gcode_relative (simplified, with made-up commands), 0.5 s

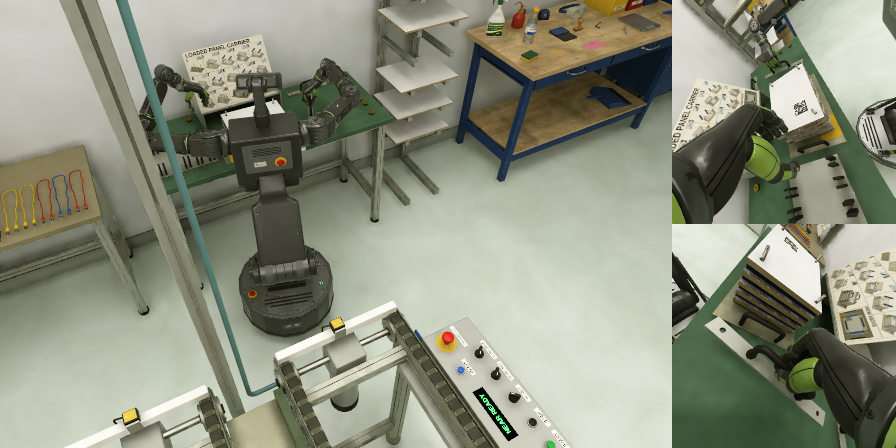R 556 -261 964, 0 0 -100, -7 100 0, 0, tips 16 42 123, 21 52 126, 4 48 122, -13 48 122, -28 51 110. L 341 275 1164, 0 0 -100, -43 90 0, 50, tips 15 -15 124, 21 -79 125, 4 -79 125, -13 -80 121, -28 -81 110. Base. Camera -1688 6 2442, 67 -12 -73, -19 -98 -1

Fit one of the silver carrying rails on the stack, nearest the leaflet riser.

T1 G91 G1 X-5.0 Y56.5 Z100.5 A0.4 B-0.1 C-12.4 S0.5
T1 M100 (thumb) -0.9 -0.7 -0.1
T1 M100 (little) 0.6 -1.1 -0.4
T2 G91 G1 X-0.1 Y0.3 Z-0.1 A0.0 B0.0 C0.0 S49.7
